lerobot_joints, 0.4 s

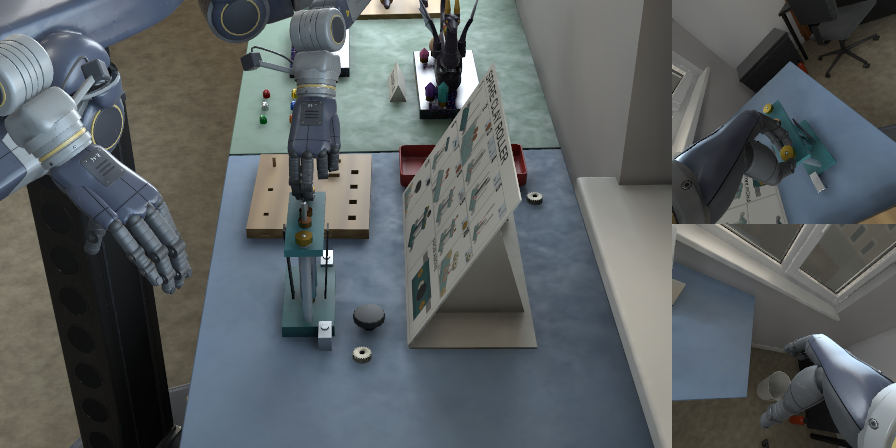R joints 93 93 -41 91 95 -102 1, 361 -471 386, 0 0 -100, 100 0 0, 96, tips 15 -12 123, 21 106 124, 4 106 125, -13 107 122, -28 104 102. L joints 43 100 -88 130 86 -50 23, 307 16 182, 0 1 -100, -36 93 1, 18, tips 16 -30 124, 23 -63 124, 6 -63 125, -10 -41 57, -22 -41 52. Torso joints 547. Base. Camera 1014 -1256 1100, -38 73 -56, 90 44 -3
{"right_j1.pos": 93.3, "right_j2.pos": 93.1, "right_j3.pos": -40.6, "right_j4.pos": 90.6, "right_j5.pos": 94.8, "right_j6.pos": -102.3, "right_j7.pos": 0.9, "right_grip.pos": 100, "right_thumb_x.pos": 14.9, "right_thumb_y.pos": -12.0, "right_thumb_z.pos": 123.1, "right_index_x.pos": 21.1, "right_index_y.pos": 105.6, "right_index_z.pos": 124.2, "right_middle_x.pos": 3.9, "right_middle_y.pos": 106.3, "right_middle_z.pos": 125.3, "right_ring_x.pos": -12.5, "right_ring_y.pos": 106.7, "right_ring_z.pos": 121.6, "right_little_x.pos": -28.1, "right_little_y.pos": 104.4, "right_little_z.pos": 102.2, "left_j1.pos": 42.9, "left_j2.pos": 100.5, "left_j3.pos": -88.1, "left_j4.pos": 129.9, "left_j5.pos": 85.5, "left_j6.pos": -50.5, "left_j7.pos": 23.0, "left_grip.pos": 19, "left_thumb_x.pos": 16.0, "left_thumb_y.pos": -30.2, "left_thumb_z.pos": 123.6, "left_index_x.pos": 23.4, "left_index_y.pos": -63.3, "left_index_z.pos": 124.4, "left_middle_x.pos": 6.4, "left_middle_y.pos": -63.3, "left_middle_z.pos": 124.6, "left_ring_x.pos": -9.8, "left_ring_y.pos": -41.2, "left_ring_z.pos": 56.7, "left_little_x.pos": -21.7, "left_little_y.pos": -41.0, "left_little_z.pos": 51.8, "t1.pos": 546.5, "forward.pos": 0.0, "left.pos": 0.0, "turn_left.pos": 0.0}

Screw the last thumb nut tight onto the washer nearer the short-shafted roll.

{"right_j1.pos": 93.2, "right_j2.pos": 92.9, "right_j3.pos": -40.6, "right_j4.pos": 90.7, "right_j5.pos": 94.5, "right_j6.pos": -102.3, "right_j7.pos": 0.8, "right_grip.pos": 100, "right_thumb_x.pos": 14.9, "right_thumb_y.pos": -12.0, "right_thumb_z.pos": 123.1, "right_index_x.pos": 21.1, "right_index_y.pos": 105.6, "right_index_z.pos": 124.3, "right_middle_x.pos": 3.9, "right_middle_y.pos": 106.3, "right_middle_z.pos": 125.3, "right_ring_x.pos": -12.6, "right_ring_y.pos": 106.7, "right_ring_z.pos": 121.6, "right_little_x.pos": -28.2, "right_little_y.pos": 104.3, "right_little_z.pos": 102.2, "left_j1.pos": 39.0, "left_j2.pos": 90.5, "left_j3.pos": -85.5, "left_j4.pos": 114.1, "left_j5.pos": 113.6, "left_j6.pos": -63.1, "left_j7.pos": -36.4, "left_grip.pos": 3, "left_thumb_x.pos": 14.6, "left_thumb_y.pos": -44.1, "left_thumb_z.pos": 119.0, "left_index_x.pos": 22.4, "left_index_y.pos": -57.6, "left_index_z.pos": 123.1, "left_middle_x.pos": 6.3, "left_middle_y.pos": -56.8, "left_middle_z.pos": 122.5, "left_ring_x.pos": -9.8, "left_ring_y.pos": -42.2, "left_ring_z.pos": 55.9, "left_little_x.pos": -21.4, "left_little_y.pos": -41.1, "left_little_z.pos": 51.6, "t1.pos": 547.7, "forward.pos": -0.1, "left.pos": 0.0, "turn_left.pos": 0.0}
